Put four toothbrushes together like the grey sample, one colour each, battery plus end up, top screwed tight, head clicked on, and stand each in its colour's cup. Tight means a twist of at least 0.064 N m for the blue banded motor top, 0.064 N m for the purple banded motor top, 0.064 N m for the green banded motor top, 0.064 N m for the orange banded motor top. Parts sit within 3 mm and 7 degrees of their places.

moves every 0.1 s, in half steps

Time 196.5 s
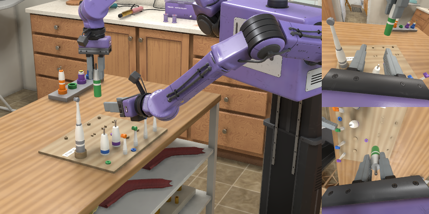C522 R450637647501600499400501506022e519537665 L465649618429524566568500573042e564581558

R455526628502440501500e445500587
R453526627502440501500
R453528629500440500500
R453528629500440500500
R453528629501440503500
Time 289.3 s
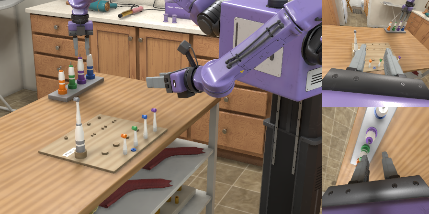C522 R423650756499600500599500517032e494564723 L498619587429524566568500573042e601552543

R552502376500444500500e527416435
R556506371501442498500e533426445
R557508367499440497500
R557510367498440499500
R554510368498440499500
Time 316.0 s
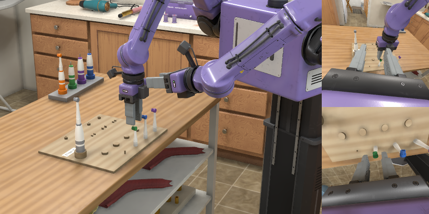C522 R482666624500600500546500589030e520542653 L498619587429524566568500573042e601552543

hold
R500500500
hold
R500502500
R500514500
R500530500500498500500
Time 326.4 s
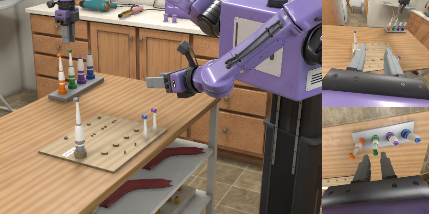C522 R412636750500600500542500591026e490568722 L498619587429524566568500573042e601552543

B500500490
B500500472
R502500505 B500500453
L499498506 B500500444
R503502508 B500500445
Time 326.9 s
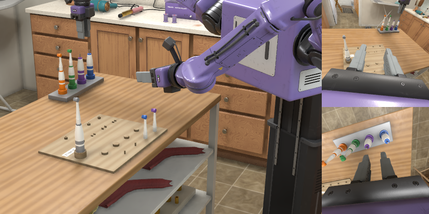C522 R426636774500600500553500585026e498569733 L490619602438524575577500563042e589552543

B500500456
B500500475
R499496493
R497496492 L502502492
hold
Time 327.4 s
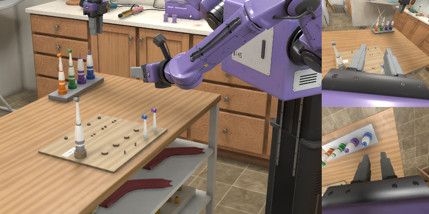C522 R434636785500600500559500581026e505569742 L487619608443524579581500558042e580552545

R498500499
hold
hold
hold
hold
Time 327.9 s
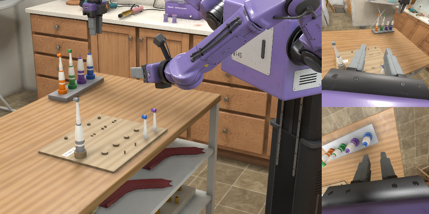C522 R434636785500600500559500581026e505569742 L487619608443524579581500559042e580552544

R508502481500500500504
R517508464500498500500
R530514434
R544516412500496500500
R552518392
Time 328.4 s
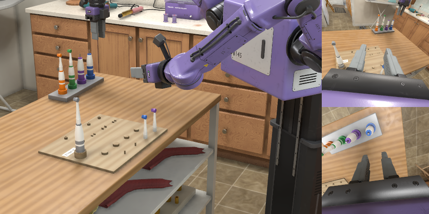C522 R439638773500600500557500582030e510559739 L487619608443524579581500558042e580552544

R558520381500496500500
R561524376
R561526376498496499500
R559526375498496499500e531446442
R559524375498496499500
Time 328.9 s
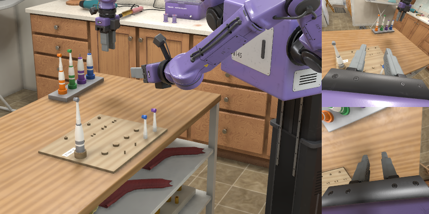C522 R450643750499600500555500583030e518543728 L487619608443524579581500558042e580552544

R560524373498496499500
R560524373498496499500
R558524372498496499500
R559526375499496497500
R559526375498496499500
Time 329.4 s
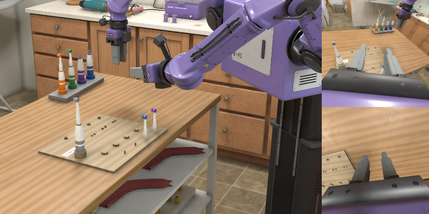C522 R464649721500600500553500585030e524535715 L487619608443524579581500558042e580552544

R560526373498494499500e514480435
R558524372
R558524372500496500500
R558526372498496499500
R560526373498496499500
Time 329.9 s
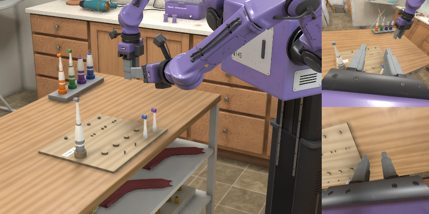C522 R477654694500600501550500587030e527532701 L487619608443524579581500559042e580552544

R559526375498496499500
R557526374498496499500e510502426
R558524372498496499500
R558524372498496499500
R555524378498496499500
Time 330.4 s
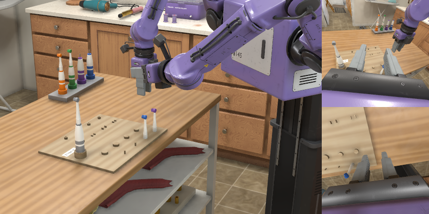C522 R488659671499600501548499588030e529532685 L487619608443524579581500559042e580552544

R552522389496496498500
R540518411496496498500
R528512434
R516506461
hold
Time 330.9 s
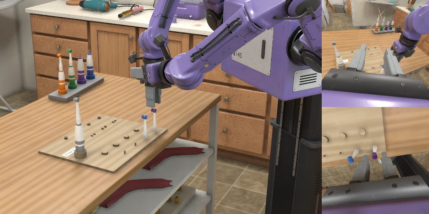C522 R496663653500600501546499589030e531535675 L487619608443524579581500559042e580552544

hold
hold
hold
R499516497
R500536496
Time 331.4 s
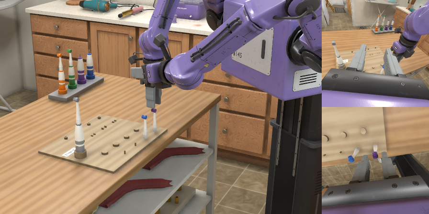C522 R497664653500600500546500589030e531535675 L487619608443524579581500559042e580552544

R500564496500502500500
R499584497
R500592500
R500586500
R500568500
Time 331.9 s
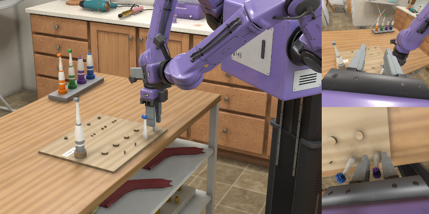C522 R497680652501600500547499588030e519545667 L487619608443524579581500559042e580552544

R500548500
R502526501
hold
hold
R500500500500500500487
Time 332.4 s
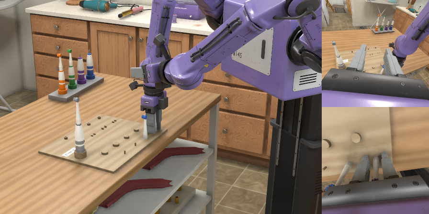C522 R497686652500600500547500588030e515550665 L487619608443524579581500559042e580552544

hold
hold
hold
R500498500500500500490
hold
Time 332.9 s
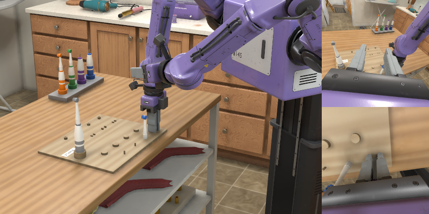C522 R497686652500600500547500588013e515550665 L487619608443524579581500559042e580552544

hold
hold
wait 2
R500482500
R499462502e529470509
R498434504e547450522
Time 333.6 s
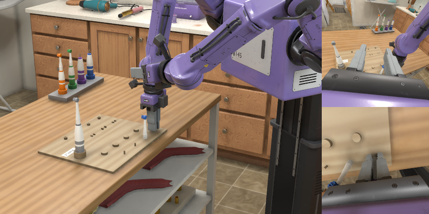C522 R497684652500600500547500588013e516548665 L487619608443524579581500559042e580552544

R493414512
R479404532500498500500
R462408559
R443428583
R432450600
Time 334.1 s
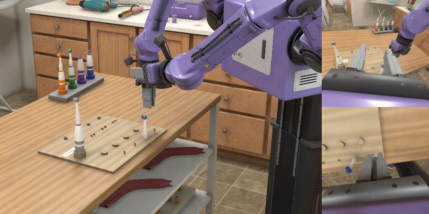C522 R491665660500600499546501589013e526536678 L487619608443524579581500558042e580552544

R425468608e483490570
R423476611502498501500e479498566
R424482614e475504564
R423482616e474508566
R423484616
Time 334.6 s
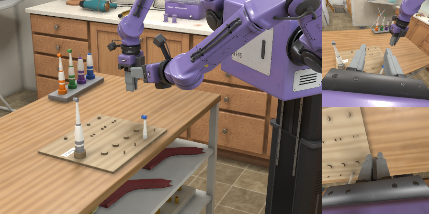C522 R475659683500600499545501589013e521535694 L487619608443524579581500559042e580552544

R423484616
R422484615
R422484615502498501500
R423484616e471526559
R423484616
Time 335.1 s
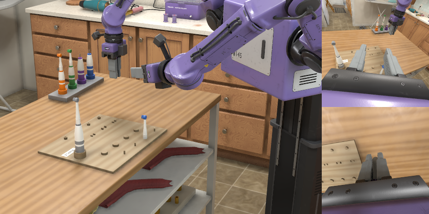C522 R459656706500600499544501590013e516539709 L487619608443524579581500559042e580552544

R423482616
R423482616
R423484616
R424484614502498501500
R424484614e465556545
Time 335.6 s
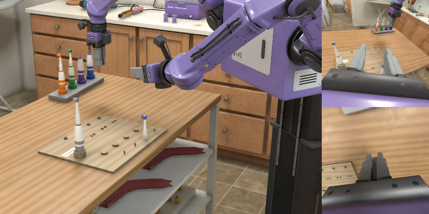C522 R442652730500600499544501590013e509547722 L487619608443524579581500559042e580552544

R424482614e462562541
R423482611
R424482609
R428484602502498501500
R434486594
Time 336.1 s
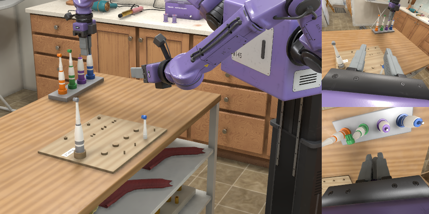C522 R426648754501600500543500590013e501563730 L487619608443524579581500559042e580552544

R449490575
R464492556
R480496530
hold
R498498504
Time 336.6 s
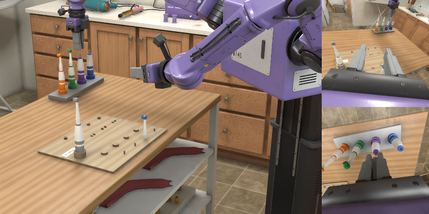C522 R419647765500600500542500591013e495578733 L487619608443524579581500559042e580552544

hold
hold
hold
hold
R500514500
R500526500
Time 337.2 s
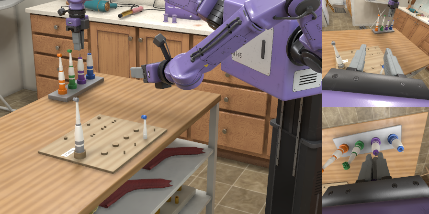C522 R419648765500600500542500591013e495578733 L487619608443524579581500559042e580552544

R500538500
R499540502
R499534502
R500528500
R500524500
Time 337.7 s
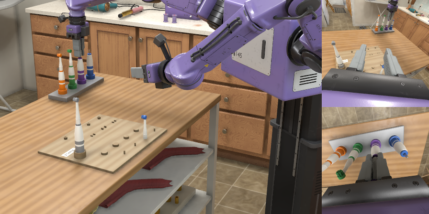C522 R419654765500600500542500591013e494581733 L487619608443524579581500559042e580552544

R500524500
R499522502
hold
hold
hold
R500506500
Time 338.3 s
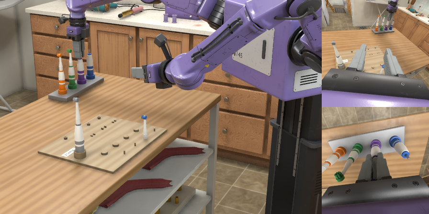C522 R419655765500600500542500591013e494582733 L488619608443524579581500559042e580552544

R499498502
R499492502
R499486502
hold
R501488498
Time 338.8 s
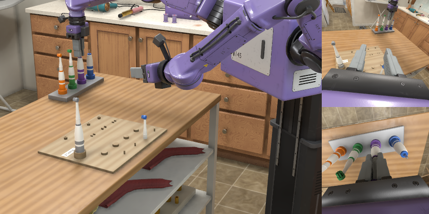C522 R419654765500600500542500591013e494581733 L487619608443524579581500558042e580552544

hold
hold
hold
hold
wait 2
R502498501
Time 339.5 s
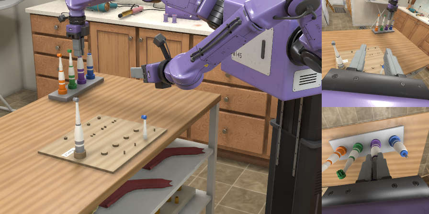C522 R419654765500600500542500591013e494581733 L487619608443524579581500559042e580552544

hold
hold
hold
R500504500
R500510500
R500510500
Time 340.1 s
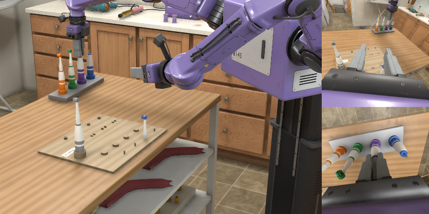C522 R419654765500600500542500591013e494581733 L487619608443524579581500559042e580552544

R500506500500500500514
R500502500500500500513
hold
hold
R501496498
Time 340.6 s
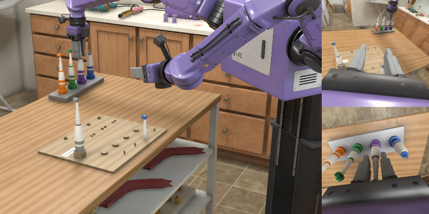C522 R419655765500600500542500591026e494582733 L487619608443524579581500559042e580552544

R500482500
R500460500
R500432500
R501412498
R502402496
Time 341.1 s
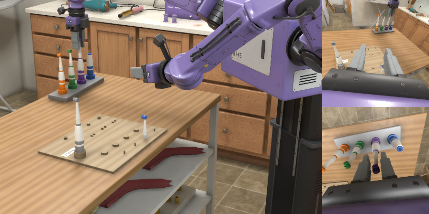C522 R419644765500600500542500591026e495578733 L487619608443524579581500558042e580552544

R505406494500500500504
R516426474
R527450449
R546480418e550392479
R559498397
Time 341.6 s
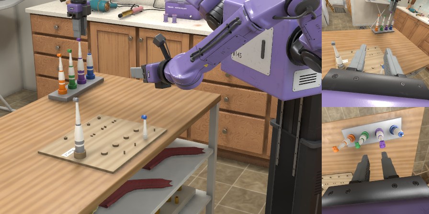C522 R423632756500600500542500591030e501564732 L487619609443524579581500558042e580552544

R567514386500502500500
R569522382
R569528382
R566530383499502497500
R564528382
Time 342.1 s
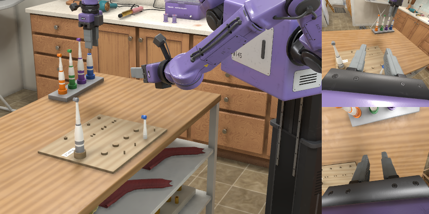C522 R438636732499600501544500590030e512546723 L487619608443524579581500558042e580552544

R565528381
R566528379498500499500e527462444
R566528379
R565528381
R565530381
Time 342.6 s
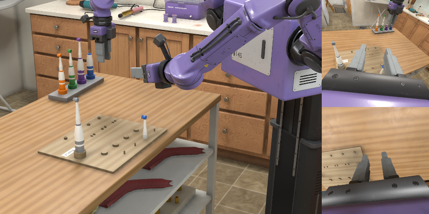C522 R452642706499600501544500590030e518538711 L487619608443524579581500558042e580552544

R565530381
R565530381498502499500
R565528381e517488434
R567528382e516490431
R567528382e515494429
